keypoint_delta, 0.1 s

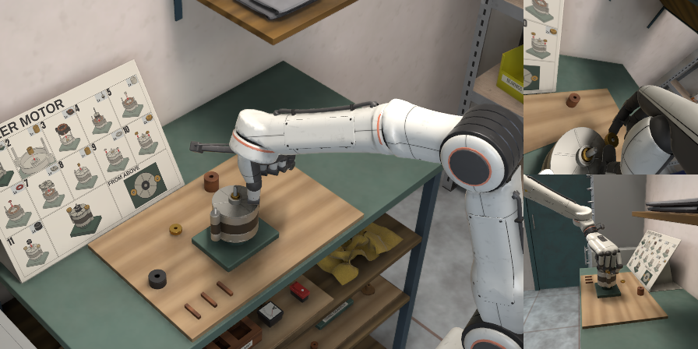R 9 1201 1291, 0 100 3, 14 -3 99, 10, tips 22 43 154, 25 85 157, 9 64 89, -14 60 80, -31 60 72. Camera 1325, 1 67 74, 100 -2 0

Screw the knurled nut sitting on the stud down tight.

R499499500499501496500500505t501498500i500502500m500500500r500499500l501499500
